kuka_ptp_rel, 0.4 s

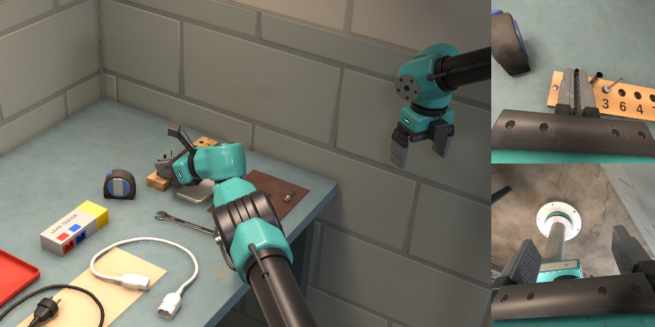R joints -10 18 110 -24 57 24, 541 -274 249, 0 0 -100, 0 -100 0, 94. L joints -10 83 44 -105 51 -69, 973 111 48, 74 52 -43, 57 -82 -1, 4. Camera -441 638 1047, 74 -39 -55, -44 -90 4

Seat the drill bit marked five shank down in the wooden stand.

L: PTP_REL {A1 0.12, A2 -0.32, A3 0.66, A4 -0.54, A5 -0.39, A6 0.30}
L: GRIP(18.8)
